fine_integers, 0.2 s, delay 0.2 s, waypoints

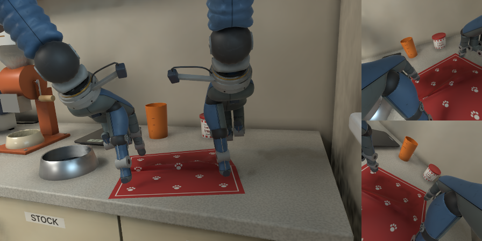R 818 -193 918, 1 -4 -100, 96 27 0, 103, tips 26 -13 198, 26 162 199, 11 70 120, -18 64 107. L 734 26 918, 7 -23 -97, -96 -27 0, 102, tips 26 13 198, 27 -160 200, 11 -70 119, -19 -64 106. Camera 111 -353 1189, 91 35 -24, 34 -94 -6
81840,-19275,91770,18778,24767,-360,10330,2613,-1296,19762,2641,16247,19894,1077,7001,11986,-1847,6428,10670,73400,2554,91766,23812,-18038,2883,10193,2628,1312,19763,2676,-15978,19979,1085,-6963,11938,-1860,-6444,10622

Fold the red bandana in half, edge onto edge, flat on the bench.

81849,-19294,91472,18779,24771,-366,10285,2620,-1301,19794,2718,16245,19836,1075,6996,11922,-1832,6408,10688,73384,2581,91537,23809,-18041,2879,10214,2584,1296,19749,2677,-16222,19902,1087,-6966,11955,-1838,-6501,10651
